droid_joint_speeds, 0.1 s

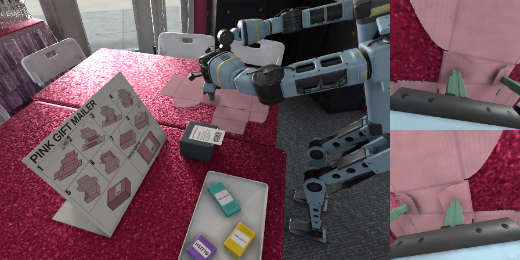R joints 96 4 -78 36 83 -74 21, 643 -57 19, -2 25 -97, 12 -96 -25, 0. L joints 91 17 -73 56 77 -74 43, 625 104 18, 2 -25 -97, 13 -96 26, 0. Torso joints 412. Base. Camera 299 1027 669, 31 -69 -66, -91 -41 -1

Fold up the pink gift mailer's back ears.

[0.12, 0.65, -0.18, 0.92, 0.04, -0.17, 0.33, 1.00, 0.10, 0.54, -0.08, 0.71, 0.04, -0.25, 0.22, 1.00, 0.002, 0.000, 0.000, 0.00]
